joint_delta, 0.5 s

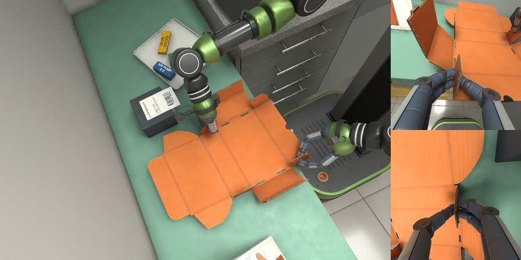R joints -3 18 72 45 -88 90, 578 -102 856, 2 9 -100, 4 -100 -8, 0, tips 0 -5 144, 12 9 146, -12 8 145. L joints -10 -34 105 71 -38 33, 386 112 843, 78 -7 -63, -4 -100 6, 0, tips 0 7 144, 12 -6 145, -12 -7 146. Torso joints 713. Base. Camera 669 244 1656, -6 -40 -91, -90 42 -13

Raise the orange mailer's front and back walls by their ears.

R485340690494642382500t500526483i500478488m500478489 L527601561237255933500t500474484i500522488m500523487 B500500500
